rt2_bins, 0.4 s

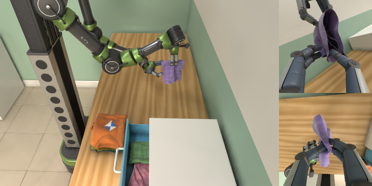R 624 -45 1053, 8 6 -99, 5 -100 -6, 0, tips 0 -4 141, 12 8 145, -12 8 145. L 589 -5 976, 85 -48 23, -31 -80 -52, 18, tips 0 18 145, 12 -17 146, -12 -17 146. Base. Camera 470 -1089 1765, -3 74 -67, 100 3 -1

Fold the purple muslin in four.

0 128 128 128 128 128 128 255 128 128 128 128 128 128 128 128 128 129 127 128 124 124 136 249 128 123 128 128 133 128 128 133 128 128 128 128
